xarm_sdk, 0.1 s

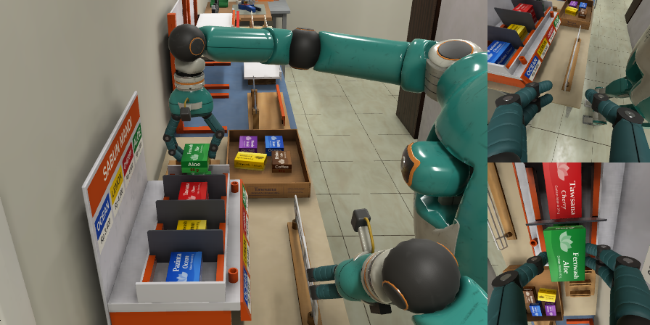R 566 -233 209, 0 0 -100, 100 -1 0, 51, tips 0 -38 146, 12 30 147, -12 30 147. L 319 166 203, 13 -74 -66, -98 -17 1, 49, tips 0 34 146, 12 -33 147, -12 -33 147. Base. Camera 462 712 683, 0 -88 -47, -100 1 -1
right.set_servo_cartesian([565.6, -232.9, 209.3, -179.8, -0.2, 89.7])
right.set_gripper_position(341)
right.move_thumb(0.0, -37.5, 145.7)
right.move_index(11.5, 30.2, 146.6)
right.move_middle(-11.5, 30.2, 146.6)
left.set_servo_cartesian([318.7, 165.7, 202.8, 179.5, -48.6, -79.6])
left.set_gripper_position(333)
left.move_thumb(0.0, 34.0, 145.7)
left.move_index(11.5, -32.6, 146.8)
left.move_middle(-11.5, -32.6, 146.8)
base.move(0.0, 0.0, 0.0)

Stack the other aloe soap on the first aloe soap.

right.set_servo_cartesian([565.5, -233.3, 193.7, -180.2, 0.5, 90.0])
right.set_gripper_position(244)
right.move_thumb(0.0, -29.0, 144.6)
right.move_index(11.5, 23.3, 145.4)
right.move_middle(-11.5, 23.2, 145.4)
left.set_servo_cartesian([318.6, 165.8, 202.8, 179.4, -48.6, -79.6])
left.set_gripper_position(336)
left.move_thumb(0.0, 34.5, 146.0)
left.move_index(11.5, -33.5, 146.8)
left.move_middle(-11.5, -33.5, 146.8)
base.move(-0.2, -0.2, 0.0)
